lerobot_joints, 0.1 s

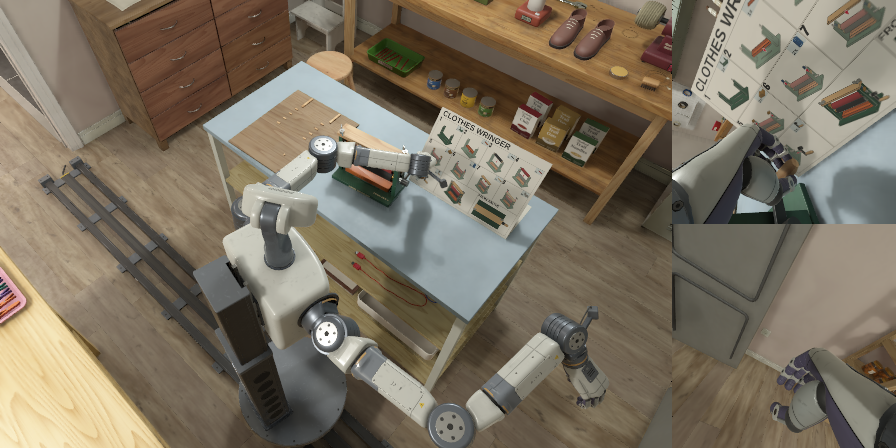R joints 121 79 -103 83 57 -97 79, 500 -651 1109, 10 2 -99, 15 -99 0, 25, tips 15 26 124, 21 66 125, 4 67 126, -13 68 122, -28 69 109. L joints 87 21 -91 64 44 -80 62, 744 196 937, -1 29 -96, -95 -30 -9, 16, tips 15 -31 124, 21 -62 126, 4 -62 125, -12 -56 122, -28 -58 109. Torso joints 660. Base. Camera -195 -617 2293, 33 48 -81, 82 -57 0
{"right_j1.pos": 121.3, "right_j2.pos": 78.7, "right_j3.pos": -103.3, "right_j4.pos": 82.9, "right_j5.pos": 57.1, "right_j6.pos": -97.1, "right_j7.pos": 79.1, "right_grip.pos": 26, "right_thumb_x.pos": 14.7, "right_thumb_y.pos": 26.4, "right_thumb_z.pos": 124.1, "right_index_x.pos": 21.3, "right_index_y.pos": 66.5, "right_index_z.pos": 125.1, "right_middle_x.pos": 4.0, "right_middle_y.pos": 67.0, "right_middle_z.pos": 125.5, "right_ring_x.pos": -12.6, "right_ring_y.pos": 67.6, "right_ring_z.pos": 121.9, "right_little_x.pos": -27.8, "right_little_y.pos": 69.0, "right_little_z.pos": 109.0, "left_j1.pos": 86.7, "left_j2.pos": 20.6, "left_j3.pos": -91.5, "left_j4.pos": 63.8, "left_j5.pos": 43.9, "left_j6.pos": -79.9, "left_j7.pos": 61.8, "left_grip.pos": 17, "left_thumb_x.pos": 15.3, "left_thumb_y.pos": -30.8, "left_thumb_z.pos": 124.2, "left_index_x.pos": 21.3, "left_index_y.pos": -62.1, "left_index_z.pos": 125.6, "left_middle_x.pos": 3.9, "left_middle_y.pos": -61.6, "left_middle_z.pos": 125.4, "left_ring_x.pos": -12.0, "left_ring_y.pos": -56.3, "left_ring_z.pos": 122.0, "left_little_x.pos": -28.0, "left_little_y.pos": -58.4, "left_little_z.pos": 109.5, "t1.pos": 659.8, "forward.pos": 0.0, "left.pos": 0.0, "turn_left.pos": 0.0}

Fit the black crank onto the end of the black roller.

{"right_j1.pos": 121.1, "right_j2.pos": 78.6, "right_j3.pos": -103.1, "right_j4.pos": 83.7, "right_j5.pos": 57.8, "right_j6.pos": -97.2, "right_j7.pos": 79.6, "right_grip.pos": 21, "right_thumb_x.pos": 14.7, "right_thumb_y.pos": 30.4, "right_thumb_z.pos": 124.1, "right_index_x.pos": 21.3, "right_index_y.pos": 62.5, "right_index_z.pos": 125.1, "right_middle_x.pos": 4.0, "right_middle_y.pos": 62.0, "right_middle_z.pos": 125.5, "right_ring_x.pos": -12.6, "right_ring_y.pos": 61.6, "right_ring_z.pos": 121.9, "right_little_x.pos": -27.8, "right_little_y.pos": 64.0, "right_little_z.pos": 109.0, "left_j1.pos": 86.2, "left_j2.pos": 20.7, "left_j3.pos": -91.6, "left_j4.pos": 63.9, "left_j5.pos": 43.6, "left_j6.pos": -79.7, "left_j7.pos": 62.1, "left_grip.pos": 2, "left_thumb_x.pos": 13.9, "left_thumb_y.pos": -49.1, "left_thumb_z.pos": 118.1, "left_index_x.pos": 20.6, "left_index_y.pos": -50.7, "left_index_z.pos": 121.5, "left_middle_x.pos": 4.2, "left_middle_y.pos": -56.1, "left_middle_z.pos": 123.2, "left_ring_x.pos": -12.1, "left_ring_y.pos": -54.5, "left_ring_z.pos": 120.6, "left_little_x.pos": -27.9, "left_little_y.pos": -58.8, "left_little_z.pos": 109.5, "t1.pos": 659.8, "forward.pos": 0.0, "left.pos": 0.1, "turn_left.pos": 0.0}
